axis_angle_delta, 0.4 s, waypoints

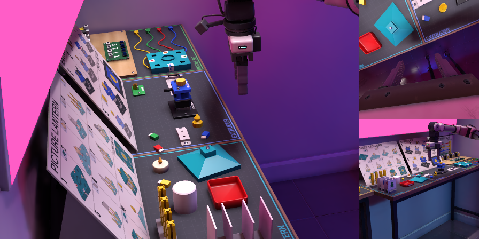R 576 239 170, 0 0 -100, 6 -100 0, 72. Camera 614 1486 763, 8 -87 -48, -100 -5 -7

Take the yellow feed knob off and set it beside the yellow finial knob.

position: 9.5 -12.0 -1.1; rotation: 0.02 -0.07 1.00 5.9
